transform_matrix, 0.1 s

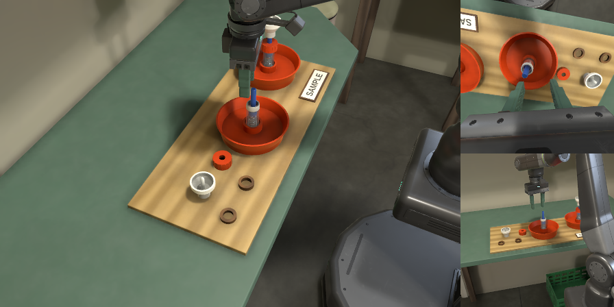R 525 174 174, 0 0 -100, -29 96 0, 44. Camera 234 781 721, 32 -58 -75, -89 -46 -2
matrix: -0.957 -0.289 -0.003 0.525 -0.289 0.957 0.000 0.174 0.003 0.001 -1.000 0.174; gripper: 0.044

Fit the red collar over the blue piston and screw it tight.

matrix: -0.901 -0.434 -0.003 0.530 -0.434 0.901 -0.001 0.204 0.003 0.001 -1.000 0.156; gripper: 0.050
